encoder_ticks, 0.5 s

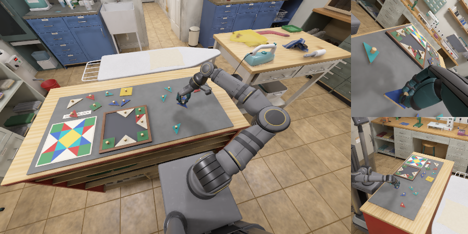R joints 76 68 96 99 -34 73 -64, 445 -17 72, 1 2 -100, 11 99 2, 7, tips 13 28 105, 18 47 106, 4 48 105. Torso joints 492. Base. Head -14 54. Camera 10 140 574, 56 -14 -81, -25 -97 0
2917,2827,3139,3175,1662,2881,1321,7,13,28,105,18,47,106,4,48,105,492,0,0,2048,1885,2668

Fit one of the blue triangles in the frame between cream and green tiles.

2938,2673,3153,3348,1646,2586,1676,0,13,32,104,17,44,105,4,47,105,492,0,0,2048,1885,2667
